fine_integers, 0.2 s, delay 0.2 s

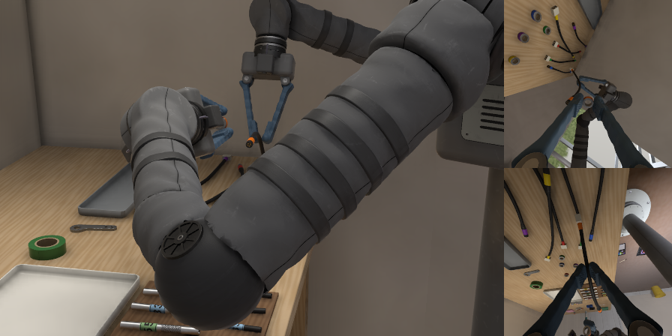R 544 -98 928, -17 42 -89, -91 -41 -2, 6. L 496 89 1002, 33 -91 -24, 40 -10 91, 20. Camera -198 946 1295, 56 -76 -32, -81 -59 -1
54358,-9773,92841,-23703,15189,5583,576,49649,8851,100209,17046,6247,-13,2034

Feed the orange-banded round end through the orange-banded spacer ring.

56318,-9298,93737,-22765,15966,6027,8,49645,8841,100203,17057,6238,-18,31
